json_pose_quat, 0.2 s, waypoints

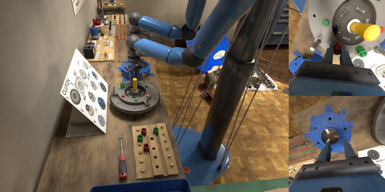R 409 -298 165, 0 0 -100, 14 99 0, 42. L 433 -74 119, 0 0 -100, 90 45 0, 24. Base. Camera 476 855 742, -9 -78 -63, -99 10 1
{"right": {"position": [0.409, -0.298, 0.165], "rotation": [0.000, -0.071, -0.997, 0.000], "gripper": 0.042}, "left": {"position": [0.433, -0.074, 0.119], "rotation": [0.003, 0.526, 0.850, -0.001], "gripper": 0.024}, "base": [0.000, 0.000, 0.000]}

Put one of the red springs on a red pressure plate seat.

{"right": {"position": [0.409, -0.298, 0.166]}, "left": {"rotation": [0.000, 0.522, 0.853, 0.000], "gripper": 0.034}}
